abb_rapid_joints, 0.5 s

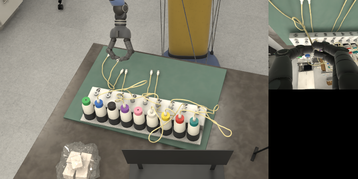R joints 101 63 -108 121 -56 -34 62, 806 -361 182, 65 -1 -76, 16 98 13, 0, tips 0 -12 158, 15 6 160, -15 12 160. Torso joints 785. Base. Camera 2120 -38 1548, -63 -13 -77, -10 99 -8
MoveAbsJ [100.6,63.0,-107.6,121.4,-56.3,-34.3,62.1], vmax, fine, tool0;
g_MoveTo 0.0;
Set_thumb [0.0,-12.0,157.8];
Set_index [15.2,6.4,159.5];
Set_middle [-15.2,12.5,160.2];
Set_torso [785.0];
Set_base [0.0,0.0,0.0];

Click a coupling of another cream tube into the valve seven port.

MoveAbsJ [95.0,65.2,-106.5,121.9,-41.8,-44.9,83.5], vmax, fine, tool0;
Set_thumb [0.0,0.5,149.9];
Set_index [15.2,-1.9,153.4];
Set_middle [-15.2,-0.2,153.3];
Set_torso [783.5];
Set_base [-0.2,0.0,0.0];
